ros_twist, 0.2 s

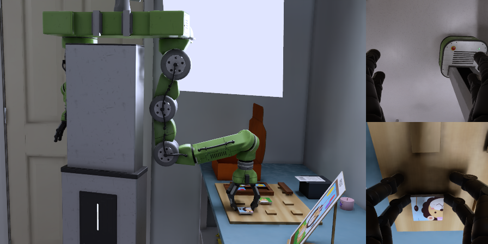R 132 -466 30, 0 0 -100, 27 -96 0, 62, tips 18 -39 147, 18 39 147, -18 31 149, -18 -31 149. L 354 394 187, 0 0 -100, 0 -100 0, 126, tips 18 74 147, 18 -74 147, -18 -74 147, -18 74 147. Base. Camera -1335 -558 560, 96 22 -14, 23 -97 3

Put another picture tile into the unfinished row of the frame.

right_twist: {linear: {x: 0.004, y: 0.000, z: 0.038}, angular: {x: 0.00, y: 0.00, z: 0.00}}
right_gripper: {position: 0.062}
right_thumb: {thumb_x: 0.000, thumb_y: 0.000, thumb_z: 0.000}
right_index: {index_x: 0.000, index_y: 0.000, index_z: 0.000}
right_middle: {middle_x: 0.000, middle_y: 0.000, middle_z: 0.000}
right_ring: {ring_x: 0.000, ring_y: 0.000, ring_z: 0.000}
left_twist: {linear: {x: 0.000, y: 0.000, z: 0.000}, angular: {x: 0.00, y: 0.00, z: 0.00}}
left_gripper: {position: 0.126}
left_thumb: {thumb_x: 0.000, thumb_y: 0.000, thumb_z: 0.000}
left_index: {index_x: 0.000, index_y: 0.000, index_z: 0.000}
left_middle: {middle_x: 0.000, middle_y: 0.000, middle_z: 0.000}
left_ring: {ring_x: 0.000, ring_y: 0.000, ring_z: 0.000}
cmd_vel: {linear: {x: 0.000, y: 0.000}, angular: {z: 0.00}}
